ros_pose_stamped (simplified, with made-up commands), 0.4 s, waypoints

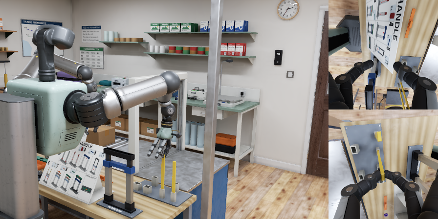R 582 -214 251, -13 0 -99, -99 -1 13, 0, tips 0 -11 144, 23 100 131, 0 7 146, -23 100 131. L 408 138 354, 0 -1 -100, 100 1 0, 37, tips 0 29 144, 23 -103 129, 0 -26 146, -23 -102 129. Base. Camera -734 -1112 814, 81 55 -20, 57 -82 2
right_pose: {position: {x: 0.5817, y: -0.2144, z: 0.2511}, orientation: {x: 0.709, y: -0.702, z: -0.046, w: 0.045}}
right_gripper: {position: 0.0000}
right_thumb: {thumb_x: 0.0000, thumb_y: -0.0111, thumb_z: 0.1442}
right_index: {index_x: 0.0230, index_y: 0.1001, index_z: 0.1314}
right_middle: {middle_x: 0.0000, middle_y: 0.0066, middle_z: 0.1462}
right_ring: {ring_x: -0.0230, ring_y: 0.1004, ring_z: 0.1311}
left_pose: {position: {x: 0.4075, y: 0.1381, z: 0.3537}, orientation: {x: 0.704, y: 0.710, z: -0.002, w: 0.002}}
left_gripper: {position: 0.0373}
left_thumb: {thumb_x: 0.0000, thumb_y: 0.0286, thumb_z: 0.1443}
left_index: {index_x: 0.0230, index_y: -0.1028, index_z: 0.1288}
left_middle: {middle_x: 0.0000, middle_y: -0.0263, middle_z: 0.1463}
left_ring: {ring_x: -0.0230, ring_y: -0.1023, ring_z: 0.1291}
base: {forward: 0.0000, left: 0.0000, turn_left: 0.000}

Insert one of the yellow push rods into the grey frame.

right_pose: {position: {x: 0.5723, y: -0.2140, z: 0.3065}, orientation: {x: 0.709, y: -0.702, z: -0.047, w: 0.045}}
right_thumb: {thumb_x: 0.0000, thumb_y: 0.0279, thumb_z: 0.1129}
right_index: {index_x: 0.0230, index_y: 0.0896, index_z: 0.1392}
right_middle: {middle_x: 0.0000, middle_y: -0.0464, middle_z: 0.0892}
right_ring: {ring_x: -0.0230, ring_y: 0.0893, ring_z: 0.1394}
left_pose: {position: {x: 0.4072, y: 0.1382, z: 0.3538}, orientation: {x: 0.704, y: 0.710, z: -0.003, w: 0.002}}
left_gripper: {position: 0.0375}
left_index: {index_x: 0.0230, index_y: -0.1023, index_z: 0.1295}
left_ring: {ring_x: -0.0230, ring_y: -0.1018, ring_z: 0.1296}
base: {forward: 0.0001, left: 0.0000, turn_left: 0.000}
